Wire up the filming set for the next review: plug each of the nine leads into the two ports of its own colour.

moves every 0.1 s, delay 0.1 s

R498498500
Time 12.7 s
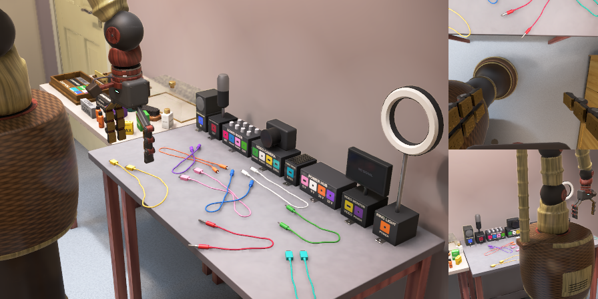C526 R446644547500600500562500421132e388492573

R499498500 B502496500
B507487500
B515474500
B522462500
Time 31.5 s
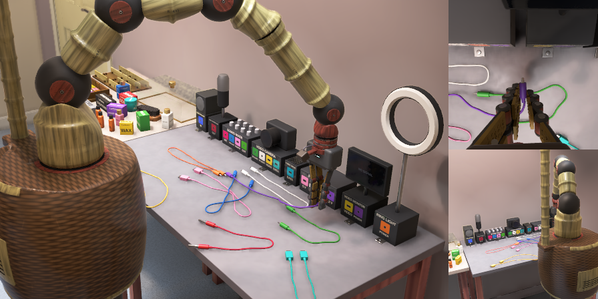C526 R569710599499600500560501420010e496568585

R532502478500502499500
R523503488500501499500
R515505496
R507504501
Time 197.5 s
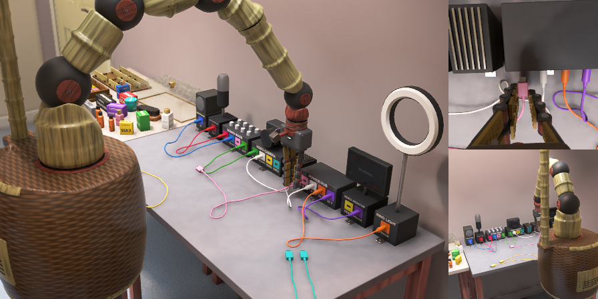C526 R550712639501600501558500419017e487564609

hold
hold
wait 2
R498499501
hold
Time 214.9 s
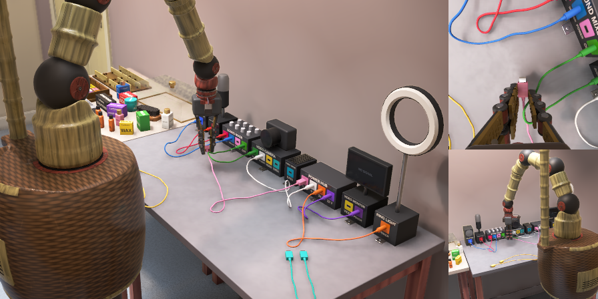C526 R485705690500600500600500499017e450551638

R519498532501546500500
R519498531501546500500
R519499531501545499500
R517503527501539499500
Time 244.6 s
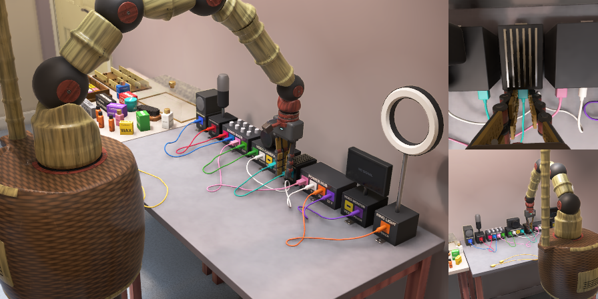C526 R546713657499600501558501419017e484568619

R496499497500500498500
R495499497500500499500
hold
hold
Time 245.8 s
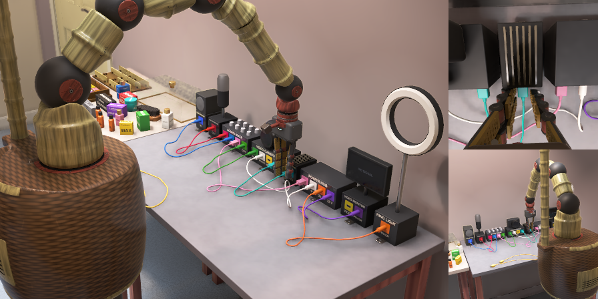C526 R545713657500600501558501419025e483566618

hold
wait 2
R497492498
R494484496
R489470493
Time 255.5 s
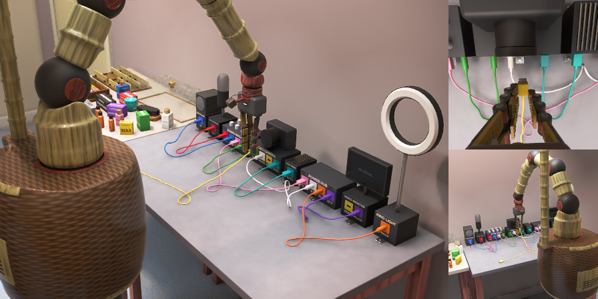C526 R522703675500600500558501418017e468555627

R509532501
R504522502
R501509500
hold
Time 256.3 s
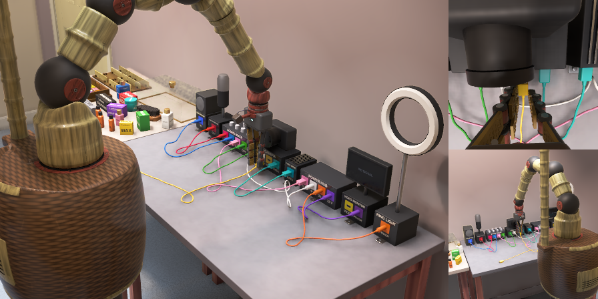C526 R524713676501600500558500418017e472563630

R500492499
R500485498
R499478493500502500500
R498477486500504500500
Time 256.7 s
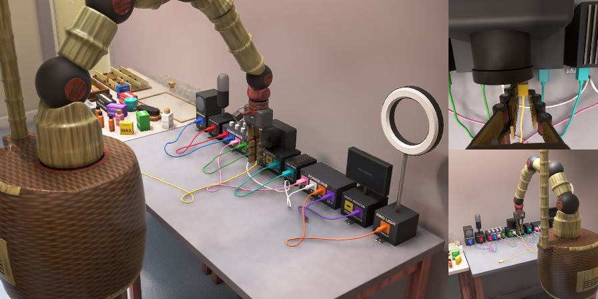C526 R524709675501600500557500418017e471560629

R497479474500509500500
R496484462500513500500
R494490451500516501500
R494493446500517501500
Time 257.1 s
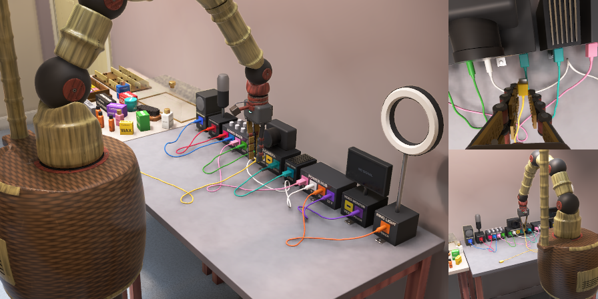C526 R523702662501600501543500410017e469551620

R493496443500518501500
R493498443499519500500
R493501443499519500500
R494504445499519500500
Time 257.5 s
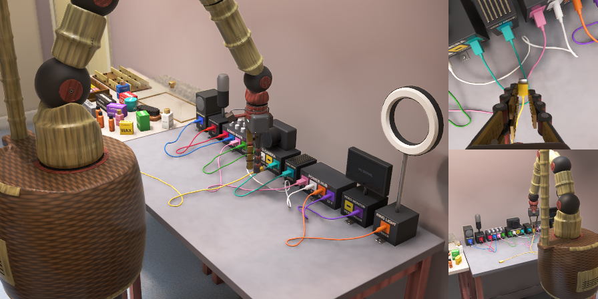C526 R521702639501600501519501402017e469545608

R493509446499518500500
R494513450499517500500
R494520460499513500500
R497525472499509500500
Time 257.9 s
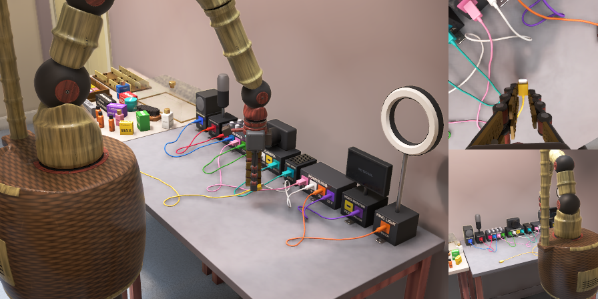C526 R519708620500600501495501400017e472546599

R497529485499505500500
R498529494
R499521499
R499513500500500499510
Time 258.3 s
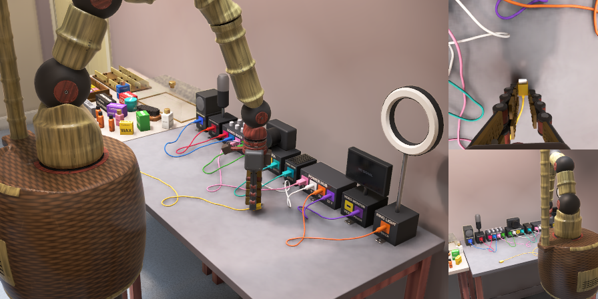C526 R519719616500600500491500400017e478554599

R499505500501500499506
hold
hold
hold
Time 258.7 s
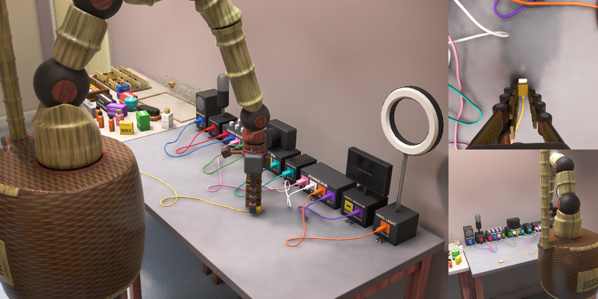C526 R519721616501600501491501400021e479556599

hold
hold
R496499499
R496502500
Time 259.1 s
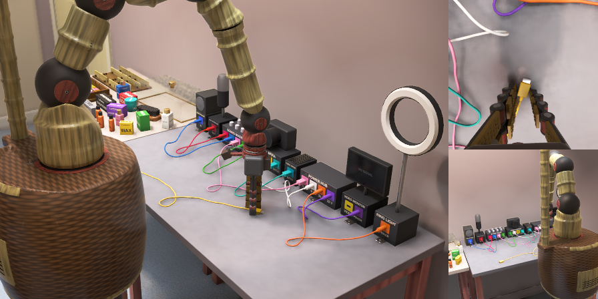C526 R519721616501600501491501400023e479555599

hold
R499501501
hold
R499501500500500500490
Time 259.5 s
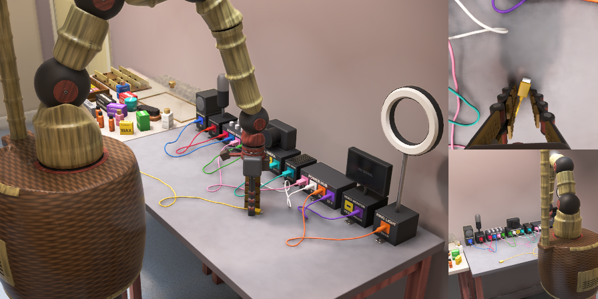C526 R518721616501600500491500400023e479556600

R499501500500500500490
R499501500500500500490
hold
hold
R499501500500500500478
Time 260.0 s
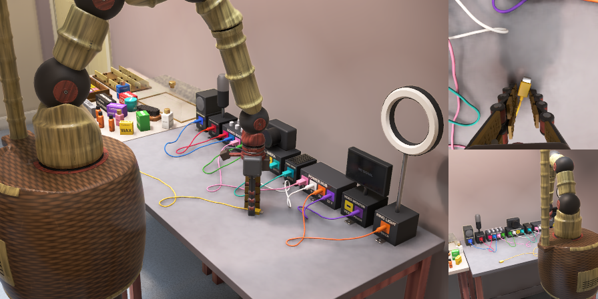C526 R518722616501600500491500400020e479556600

hold
hold
hold
hold
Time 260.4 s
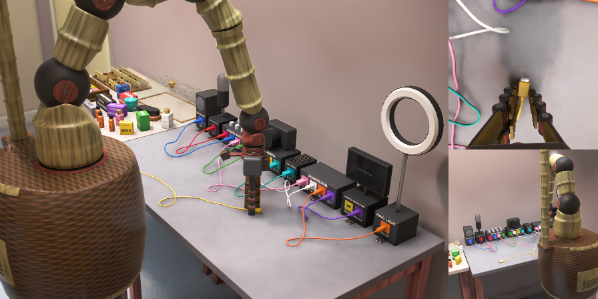C526 R518722616501600500491500400018e479556600

R499500499500500500510
R499499499500501500506
R499498499500507500500
R500498499500514500500
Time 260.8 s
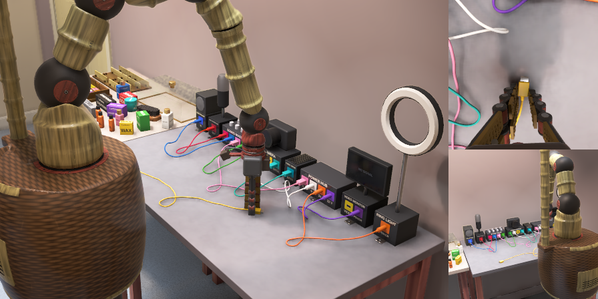C526 R518722616501600500490500400018e479556600

R501498499500518500500
R502499499500518500475
R500500499500512500500
hold
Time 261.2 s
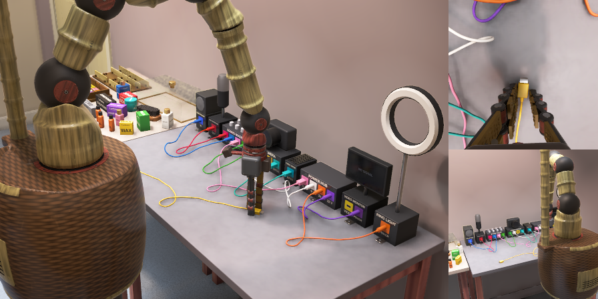C526 R519722616500600500466500406019e479556599

R498500499
hold
hold
R498494500
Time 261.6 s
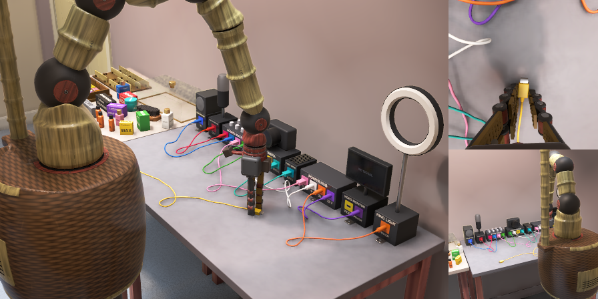C526 R519722616501600500466501406018e479556599

R499485499
R506468498500496500500
R514456495500491500500
R528450491500482500500
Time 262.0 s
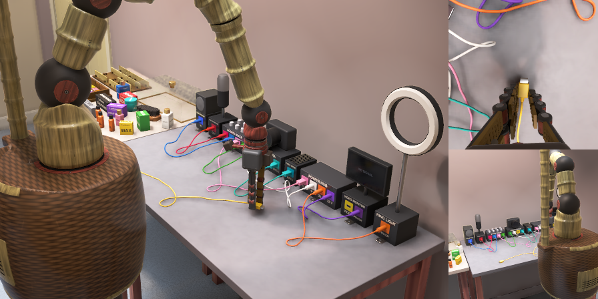C526 R521711615501600500471501404018e475549597

R540453487500474500500
R551465484500467500500
R555480483499464500500
R557492482499463500500
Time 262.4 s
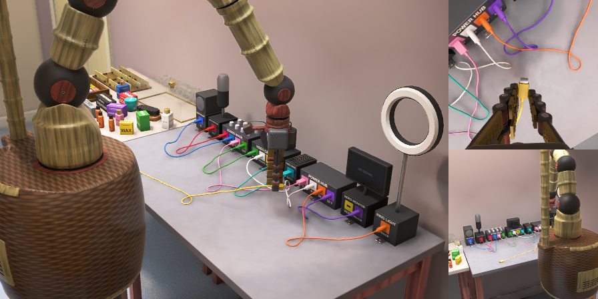C526 R537698610500600501506501400018e475544592

R558496482500463499500
R556498482500465499500
R554499482500469499500
R548506485500478499500
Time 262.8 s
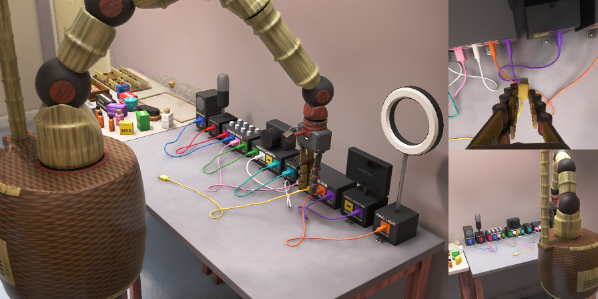C526 R563697603499600501556501417018e489555587

R541515490500487498500
R529528496499494498500
R518535500
R507532503
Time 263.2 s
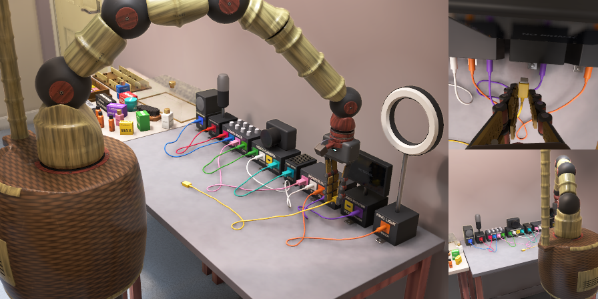C526 R577707600499600500566500425018e498569586

R503520503
R500508502
hold
hold
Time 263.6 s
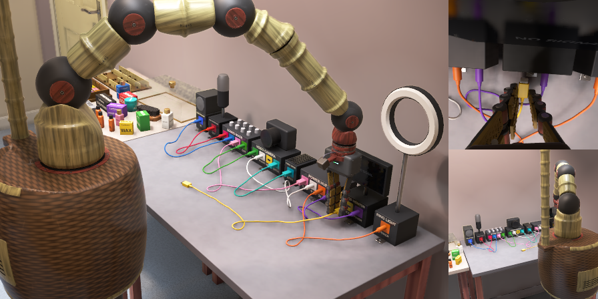C526 R578713601501600500566500425018e500573586

hold
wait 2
R498498501
R497497502
hold
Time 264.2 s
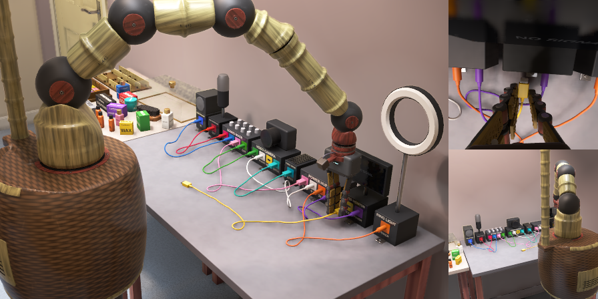C526 R578713601501600500566500425018e500573587

hold
hold
R502498502501500500500
R504498504
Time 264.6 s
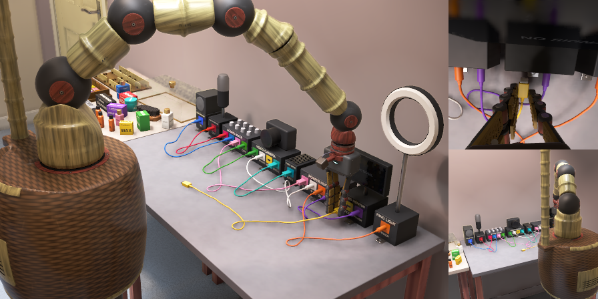C526 R578713601501600500566500425018e500573587

R506498505
R505498504
R505498504
R504497504
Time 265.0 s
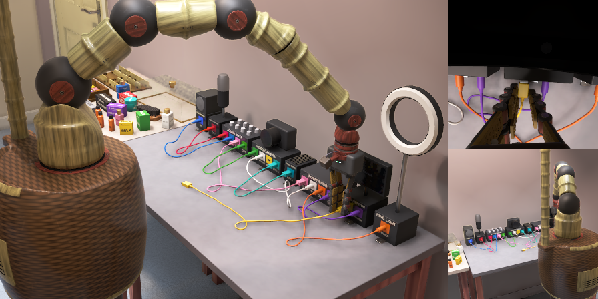C526 R581713603500600501566500425018e501575587

R503497504
R504496504501500499500
R506496505501500498500
R507496506
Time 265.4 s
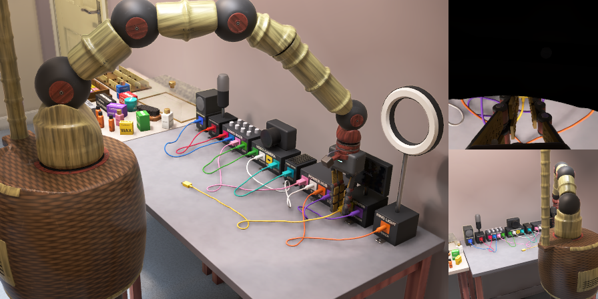C526 R581713604500600501566501425017e501577588

R508495506
hold
R508496506502500497500
hold
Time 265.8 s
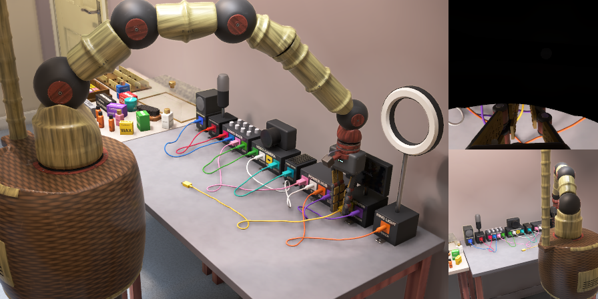C526 R581713604499600500566501425017e502577588

hold
R507495506
R506495505
R504495504
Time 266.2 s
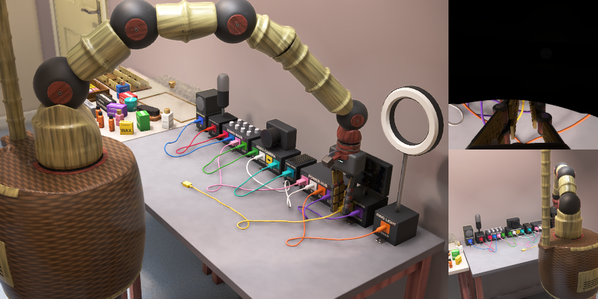C526 R581713603499600500567501425017e502577588

R500495501501500498500
R496495499
R494495497500500499500
R494495497
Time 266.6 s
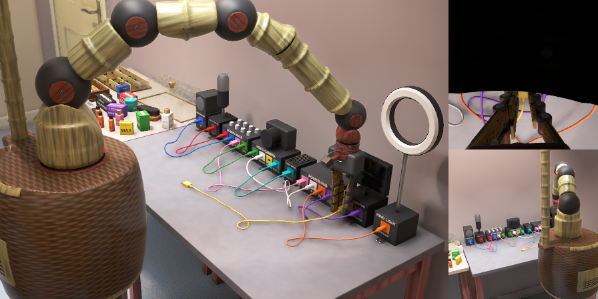C526 R581713604501600501567500425017e500575588

R494496497
hold
hold
hold
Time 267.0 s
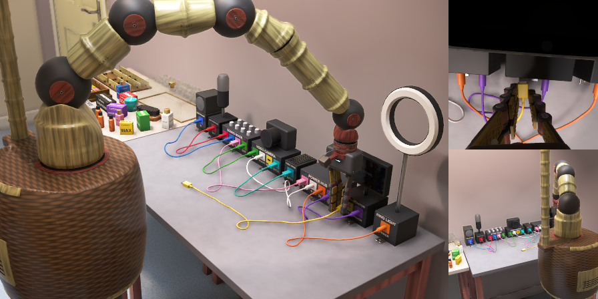C526 R580712603501600501566500425017e500574587

hold
R499499500500503500500
R499499500500506500500
R499499500500508500500
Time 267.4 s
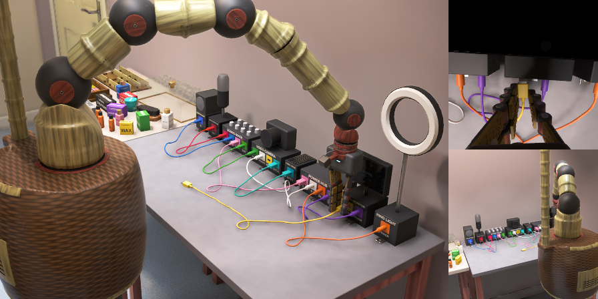C526 R580713603501600501565500424017e500574587

R499499501500507500500
R500499502
R501499503
R503498503
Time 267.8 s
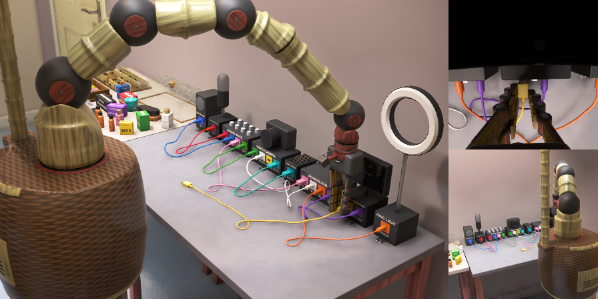C526 R580713603500600501559500419017e501575588

R503498503
R504497503500501499500
R504496504
R505496504
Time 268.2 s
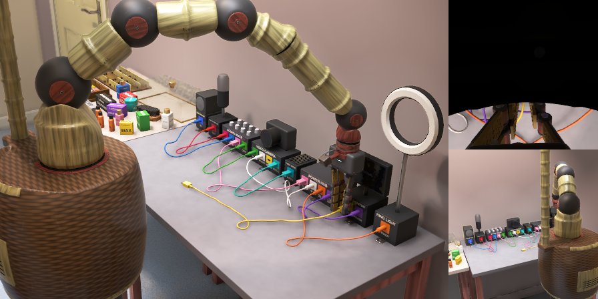C526 R581713604500600500558500419017e501576588

R507495505501500498500
hold
hold
hold
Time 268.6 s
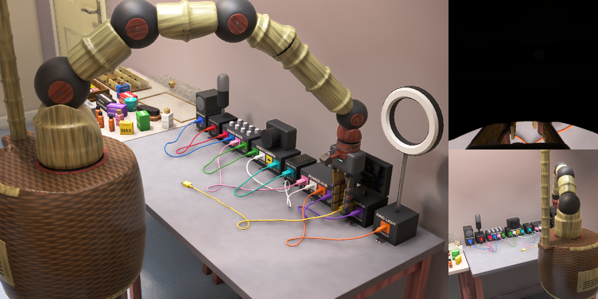C526 R582713604500600500558500418017e501577588

R508495506
R511494508502499497500
R514493510
R515492511503500496500
R515492510
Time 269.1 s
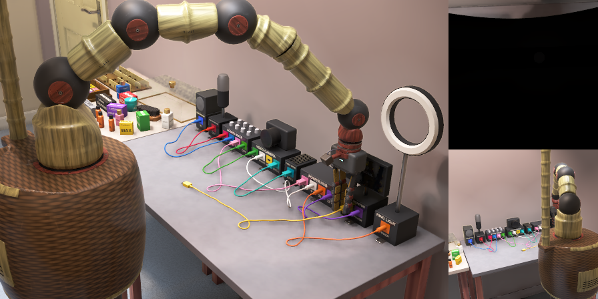C526 R582713605500600500558500419017e502578589

R514492510503500495500
R511493508502499495500
R507495505501500496500
R502496502501500497500
